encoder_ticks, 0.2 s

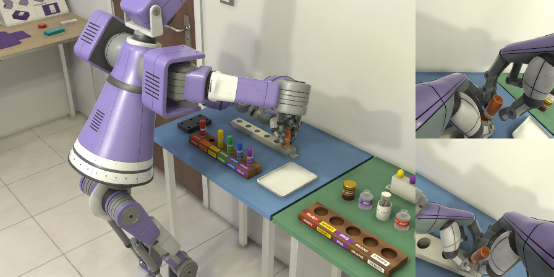R joints 101 52 -108 114 35 -65 89, 499 -194 908, -1 -1 -100, 99 -15 0, 21, tips 14 28 124, 24 63 125, 6 65 126, -10 43 56. L joints 68 9 -75 62 104 -21 9, 503 -189 870, -33 -78 -53, -92 39 0, 15, tips 15 -29 124, 24 -59 125, 6 -59 125, -11 -43 55. Torso joints 479. Base. Camera -742 -1316 1868, 53 68 -51, 78 -63 -3
3202,2641,821,3344,2447,1304,3065,21,14,28,124,24,63,125,6,65,126,-10,43,56,2824,2151,1191,2750,3235,1805,2150,15,15,-29,124,24,-59,125,6,-59,125,-11,-43,55,479,0,0,2048

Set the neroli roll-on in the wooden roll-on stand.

3256,2698,755,3311,2532,1569,2744,22,14,29,124,24,64,125,6,65,125,-10,40,62,2822,2150,1192,2748,3237,1804,2147,0,16,-36,123,24,-57,124,5,-54,123,-11,-43,55,480,0,0,2048
